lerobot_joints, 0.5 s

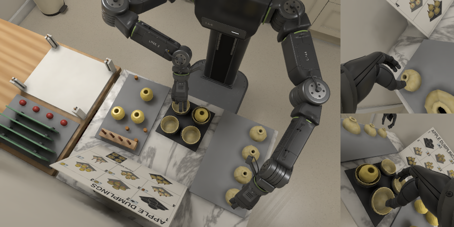R joints 104 33 -111 125 53 -64 84, 460 -28 108, 0 0 -100, 94 35 1, 62, tips 13 2 105, 20 77 106, 5 77 105, -8 34 54, -18 33 49. L joints 81 37 -79 48 89 -52 -12, 711 306 85, 0 0 -100, -94 34 0, 33, tips 12 -16 105, 20 -62 105, 5 -62 105, -8 -34 56, -18 -33 51. Torso joints 653. Base. Camera 839 145 1017, -31 -20 -93, -44 90 -5
{"right_j1.pos": 104.3, "right_j2.pos": 32.7, "right_j3.pos": -110.7, "right_j4.pos": 124.8, "right_j5.pos": 53.4, "right_j6.pos": -63.7, "right_j7.pos": 84.4, "right_grip.pos": 77, "right_thumb_x.pos": 12.6, "right_thumb_y.pos": 2.2, "right_thumb_z.pos": 104.6, "right_index_x.pos": 20.1, "right_index_y.pos": 76.5, "right_index_z.pos": 105.5, "right_middle_x.pos": 5.1, "right_middle_y.pos": 76.9, "right_middle_z.pos": 105.4, "right_ring_x.pos": -8.4, "right_ring_y.pos": 34.0, "right_ring_z.pos": 54.5, "right_little_x.pos": -17.7, "right_little_y.pos": 32.6, "right_little_z.pos": 48.9, "left_j1.pos": 80.7, "left_j2.pos": 37.0, "left_j3.pos": -79.5, "left_j4.pos": 47.6, "left_j5.pos": 88.6, "left_j6.pos": -52.2, "left_j7.pos": -12.4, "left_grip.pos": 41, "left_thumb_x.pos": 12.5, "left_thumb_y.pos": -16.2, "left_thumb_z.pos": 104.7, "left_index_x.pos": 19.8, "left_index_y.pos": -62.2, "left_index_z.pos": 105.0, "left_middle_x.pos": 5.0, "left_middle_y.pos": -62.0, "left_middle_z.pos": 105.1, "left_ring_x.pos": -8.2, "left_ring_y.pos": -34.3, "left_ring_z.pos": 55.6, "left_little_x.pos": -18.0, "left_little_y.pos": -32.7, "left_little_z.pos": 50.6, "t1.pos": 652.7, "forward.pos": 0.0, "left.pos": 0.0, "turn_left.pos": 0.0}

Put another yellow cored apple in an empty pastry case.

{"right_j1.pos": 109.3, "right_j2.pos": 58.3, "right_j3.pos": -117.9, "right_j4.pos": 130.0, "right_j5.pos": 56.2, "right_j6.pos": -53.8, "right_j7.pos": 64.3, "right_grip.pos": 80, "right_thumb_x.pos": 12.7, "right_thumb_y.pos": 0.6, "right_thumb_z.pos": 104.5, "right_index_x.pos": 20.0, "right_index_y.pos": 76.7, "right_index_z.pos": 105.6, "right_middle_x.pos": 5.1, "right_middle_y.pos": 77.4, "right_middle_z.pos": 105.4, "right_ring_x.pos": -8.4, "right_ring_y.pos": 34.1, "right_ring_z.pos": 54.7, "right_little_x.pos": -17.7, "right_little_y.pos": 32.6, "right_little_z.pos": 49.9, "left_j1.pos": 80.7, "left_j2.pos": 37.0, "left_j3.pos": -79.5, "left_j4.pos": 47.6, "left_j5.pos": 88.6, "left_j6.pos": -52.2, "left_j7.pos": -12.4, "left_grip.pos": 41, "left_thumb_x.pos": 12.4, "left_thumb_y.pos": -16.5, "left_thumb_z.pos": 104.2, "left_index_x.pos": 20.1, "left_index_y.pos": -62.0, "left_index_z.pos": 104.9, "left_middle_x.pos": 5.5, "left_middle_y.pos": -62.0, "left_middle_z.pos": 105.3, "left_ring_x.pos": -8.2, "left_ring_y.pos": -34.1, "left_ring_z.pos": 55.1, "left_little_x.pos": -18.1, "left_little_y.pos": -32.7, "left_little_z.pos": 50.6, "t1.pos": 652.7, "forward.pos": 0.0, "left.pos": -0.1, "turn_left.pos": 0.0}
